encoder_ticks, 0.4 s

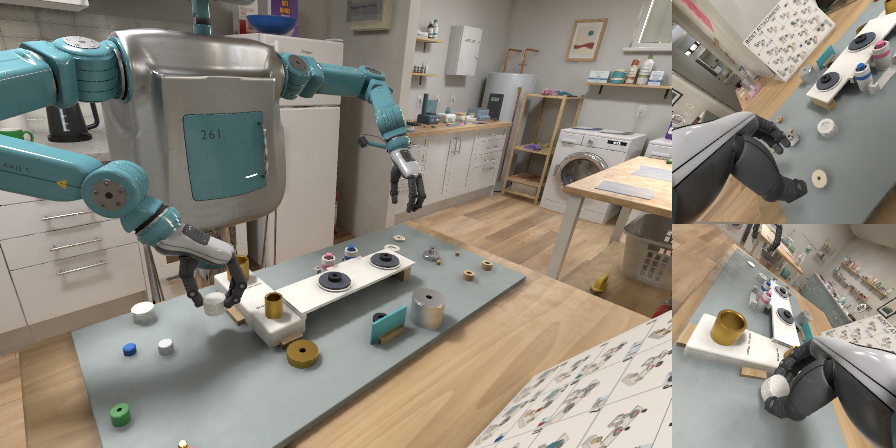R joints 74 66 -94 119 69 -36 3, 411 -205 81, 2 2 -100, 59 80 2, 31, tips 15 23 125, 24 68 125, 6 69 126. L joints 49 89 -66 129 51 -42 41, 396 342 122, 2 0 -100, -97 26 -2, 52, tips 15 -13 124, 24 -80 125, 6 -80 126. Torso joints 372. Base. Camera 898 -439 436, -63 67 -39, 71 70 5
2890,2803,978,3403,2831,1638,2086,31,15,23,125,24,68,125,6,69,126,2610,3060,1300,3517,2631,1567,2511,52,15,-13,124,24,-80,125,6,-80,126,372,0,0,2048

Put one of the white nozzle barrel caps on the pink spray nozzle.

2958,2648,984,3360,2959,1566,1963,16,16,31,122,23,65,125,6,64,125,2609,3059,1299,3516,2630,1568,2511,52,16,-13,125,24,-80,125,6,-80,126,372,0,0,2048
